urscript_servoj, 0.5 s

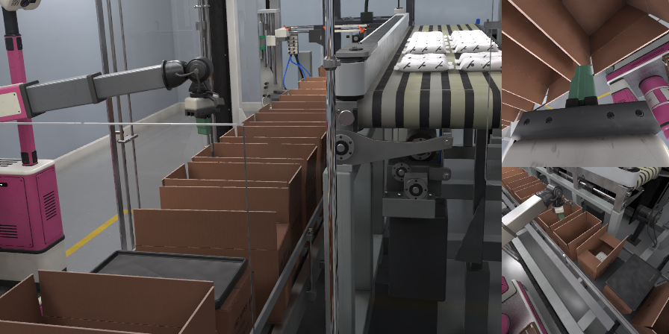R joints -98 98 192 197 0 -98 37, -183 914 407, 0 0 -100, 87 -49 0, 0. Camera 1657 1578 801, -93 -26 -26, -26 96 -5
servoj([-1.7029, 1.7088, 0.192, 0.197, 0.0032, -1.7058, 0.6484])
rq_move(255)

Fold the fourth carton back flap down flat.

servoj([-1.5637, 1.6849, 0.221, 0.225, 0.0014, -1.6798, 0.1220])
rq_move(254)
